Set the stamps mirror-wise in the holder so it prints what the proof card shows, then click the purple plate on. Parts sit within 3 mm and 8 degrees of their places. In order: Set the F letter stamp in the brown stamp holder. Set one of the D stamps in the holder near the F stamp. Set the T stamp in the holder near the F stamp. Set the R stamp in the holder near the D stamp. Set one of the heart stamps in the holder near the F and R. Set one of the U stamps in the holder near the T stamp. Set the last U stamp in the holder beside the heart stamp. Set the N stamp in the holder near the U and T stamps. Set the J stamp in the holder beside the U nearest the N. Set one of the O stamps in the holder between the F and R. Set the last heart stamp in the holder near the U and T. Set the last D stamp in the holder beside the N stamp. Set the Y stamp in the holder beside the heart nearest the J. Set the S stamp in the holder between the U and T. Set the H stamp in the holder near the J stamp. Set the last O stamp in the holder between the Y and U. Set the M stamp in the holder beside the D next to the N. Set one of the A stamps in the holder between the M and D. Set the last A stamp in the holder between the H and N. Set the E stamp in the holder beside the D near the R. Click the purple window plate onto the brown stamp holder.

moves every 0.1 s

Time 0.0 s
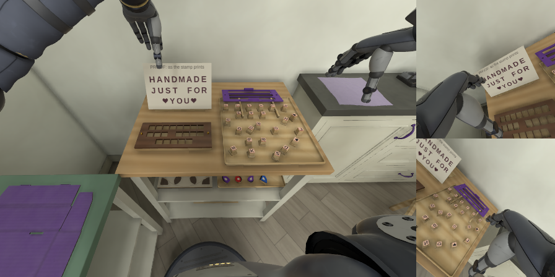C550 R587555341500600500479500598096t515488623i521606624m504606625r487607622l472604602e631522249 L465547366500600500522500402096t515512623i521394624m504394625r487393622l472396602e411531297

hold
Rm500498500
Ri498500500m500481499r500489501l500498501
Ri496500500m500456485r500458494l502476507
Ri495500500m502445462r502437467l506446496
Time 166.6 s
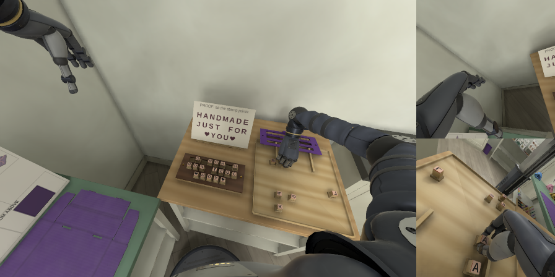C550 R588657346500600500473500404006t515530625i516559626m506543574r490540566l479539559e609578303 L425547339500600500522500402096t515512623i521394624m504394625r487393622l472396602e376538269

R498480500500502500500t502517494i503483493r500500497l501500497
R495471500500505500500t502518494m500500497l501501497
R485471500500515500500t502518494i503483494m500500497r500500497l501501498e510487495
R473477500500526500500m500500497r500500497l501501498e509491494
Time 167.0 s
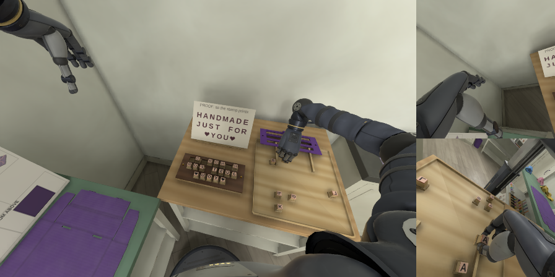C550 R583646346501600501458501409004t515532624i517559626m506544570r490540562l479540556e613573301 L424547339500600500522500402096t515512623i521394624m504394625r487393622l472396602e376538269

R460486501500538501500m500500497l500500498e510496490
R452495501500546501500m500500497r500500497l500500498e512498486
R448500501500551501500e513499484
R447501501500552501500m500500497r500501497l500501498e513498484
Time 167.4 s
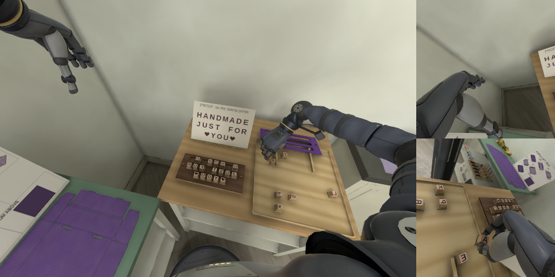C550 R562644346501600500410501457004t515532624i517559626m506544567r490540559l479540553e617572296 L425547339500600500522500402096t515512623i521394624m504394625r487393622l472396602e376538269

R450500501501548501500
R454500501501544500500m500500497r500501498l500501498
R460500501501540500500
R466500501501534501500
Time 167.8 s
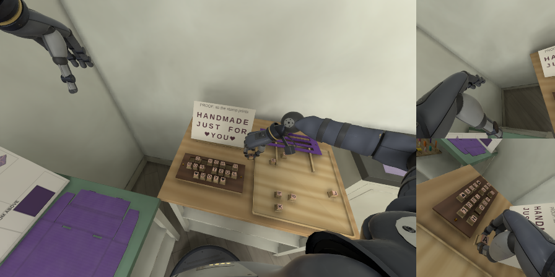C550 R544644347501600499402501519004t515532624i517559626m506544564r490541557l478541551e620571292 L424547339500600500522500402096t515512623i521394624m504394625r487393622l472396602e376538269

R469500501500529501500t503517495m500501499r500501499
R470501501500528501500
R469501501499530501500e490516506
R466500501497532501500e484532504
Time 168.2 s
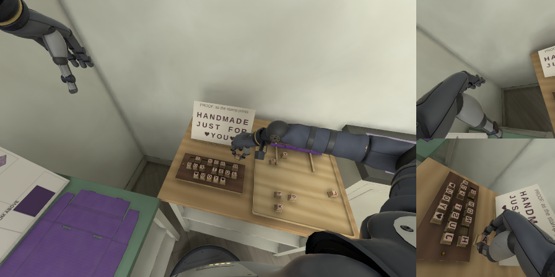C550 R530644347500600497419501558005t516532624i517559626m506545563r490542556l478541551e618575294 L425547339500600500522500402096t515512623i521394624m504394625r487393622l472396602e376538269

R466499502496533501500e477543503
R463499503496538502500e467552503
R457500503495545504500e454554508
R453500502495549505500e442549512
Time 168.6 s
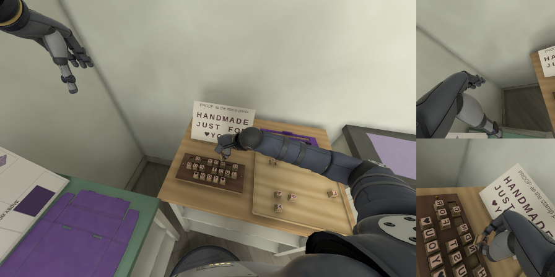C550 R512644348491599492465505594005t516532624i517559626m506545563r490542556l478541551e603595297 L424547339500600500522500402096t515512623i521394624m504394625r487393622l472396602e376538269

R452500502496549506500
R458502501497542507500
R470506500497530506500
R483511500498518505500
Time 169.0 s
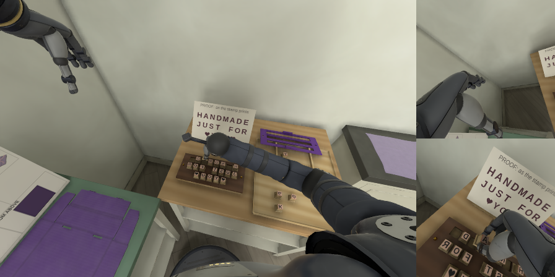C550 R497645348478597494518510598005t516532624i517559626m506545563r490542556l478541551e580610299 L425547339500600500522500402096t515512623i521394624m504394625r487393622l472396602e377538269

R494516500499509503500
R499516499
R500510500
R500505500
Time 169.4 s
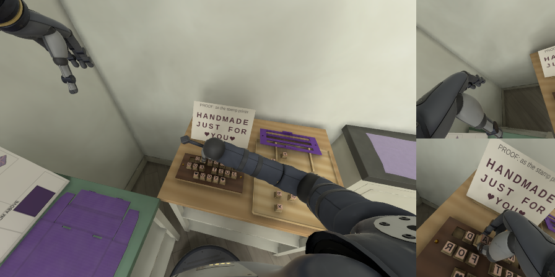C550 R495651348476597495523511597005t516532624i517559626m506545563r490542556l478541551e576613297 L424547339500600500522500402096t515512623i521394624m504394625r487393622l472396602e376538269

hold
hold
hold
R500500500
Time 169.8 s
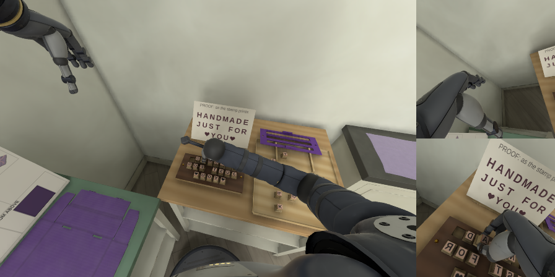C550 R495651348476597495523510597005t516532624i517559626m506545563r490542556l478541551e576614297 L424547339500600500522500402096t515512623i521394624m504394625r487393622l472396602e376538269

hold
R500501500500501500500
R502502500500503501500
R502504500500503501500
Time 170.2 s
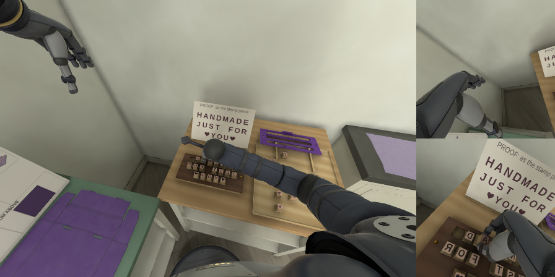C550 R496652348475597496525511596005t516532624i517559626m506545563r490542556l478541551e576614296 L425547339500600500522500402096t515512623i521394624m504394625r487393622l472396602e376538269

R501505500500502500500
R501505500e501499501
R502503500
R502502501
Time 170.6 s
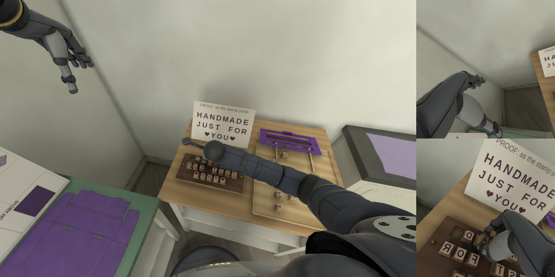C550 R496654348476597496526511596005t516532624i517559626m506545563r490542556l478541551e577614296 L424547339500600500522500402096t515512623i521394624m504394625r487393622l472396602e376538269

R501502500500500499500
R499503499501500495500
R496503499502499490500t504517494r499501499
R495504499502499486500
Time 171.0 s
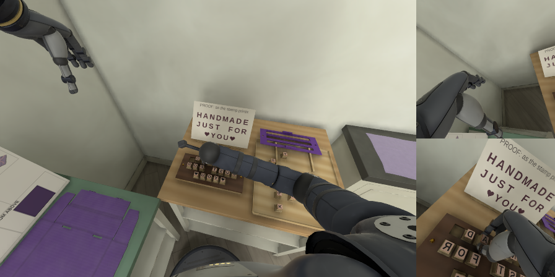C550 R496655348485599498526506596005t517532624i517559626m506545563r490543556l478541551e574614297 L424547339500600500522500402096t515512623i521394624m504394625r487393622l472396602e376538269

R494504499503499484500
R495503499502500487500
R497501499501500494500
hold
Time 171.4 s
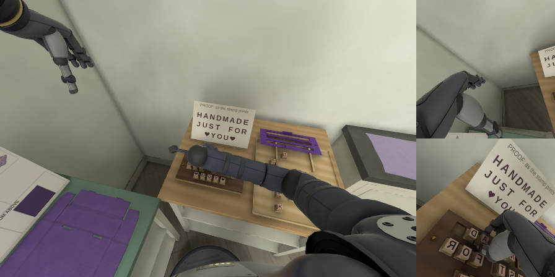C550 R495656348500600500526500597005t517532624i517559626m506545563r490543556l478542551e566614300 L425547339500600500522500402096t515512623i521394624m504394625r487393622l472396602e376538269

R500501500
hold
hold
hold
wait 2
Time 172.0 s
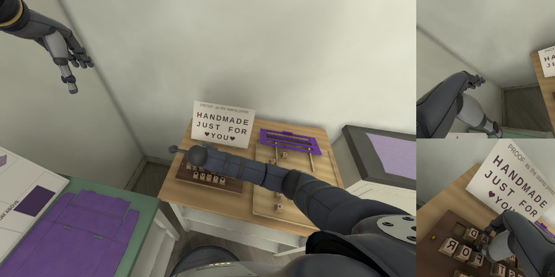C550 R495656348500600500526500597005t517532624i517559626m506545563r490543556l478542551e566614300 L425547339500600500522500402096t515512623i521394624m504394625r487393622l472396602e376538269

hold
hold
Rt502517495i502482493
hold
hold
